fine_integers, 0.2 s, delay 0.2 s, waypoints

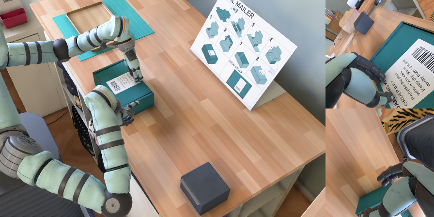R 450 -215 161, 87 27 -41, -42 -1 -91, 60, tips 12 3 104, 18 76 106, 3 75 105. L 557 -10 90, 5 0 -100, -4 100 0, 26, tips 12 -19 104, 17 -58 105, 3 -58 105. Base. Camera 143 -912 1108, 33 54 -78, 86 -52 0
45004,-21530,16082,-15893,13216,-7261,5998,1216,287,10448,1755,7573,10560,328,7516,10529,55688,-951,8963,-576,30906,34,2619,1162,-1943,10448,1698,-5812,10516,334,-5833,10517,0,0,0

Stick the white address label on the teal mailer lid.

44972,-21572,16096,-15899,13210,-7270,5966,1221,283,10448,1750,7595,10558,332,7538,10531,54020,3886,14547,-767,30895,-55,4096,1246,-1166,10486,1750,-6715,10516,334,-6733,10517,-49,65,5
